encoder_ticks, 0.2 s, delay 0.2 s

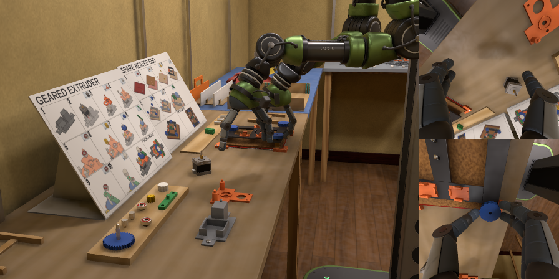R joints -58 -6 93 -30 -62 -125, 321 79 49, -3 -1 -100, -98 -21 4, 34, tips 0 -25 145, 12 26 146, -12 25 146. L joints 13 -21 113 -23 -58 -142, 369 328 97, 0 0 -100, 71 71 0, 122, tips 0 70 146, 12 -69 147, -12 -69 147. Torso joints 788. Base. Camera 146 1482 444, 26 -93 -28, -97 -26 -2
1385,1981,3102,1702,1341,621,34,0,-25,145,12,26,146,-12,25,146,2200,1809,3334,1783,1384,433,122,0,70,146,12,-69,147,-12,-69,147,788,0,0,2048

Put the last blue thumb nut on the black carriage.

1386,1981,3101,1702,1341,620,74,0,-46,145,12,46,146,-12,45,146,2200,1809,3334,1783,1384,433,121,0,70,146,12,-69,147,-12,-69,147,788,0,0,2048
